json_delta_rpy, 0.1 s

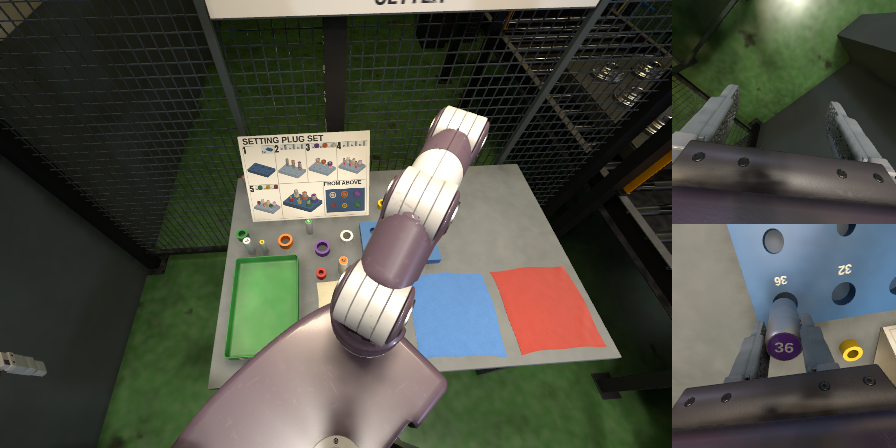R 193 -633 108, 0 0 -100, 63 78 0, 36. L 446 376 263, 0 0 -100, 0 100 0, 94. Base. Head -43 57. Camera -6 -51 903, 39 -37 -84, -68 -73 0

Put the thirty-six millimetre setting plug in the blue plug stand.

{"right": {"grip": 0.00}}
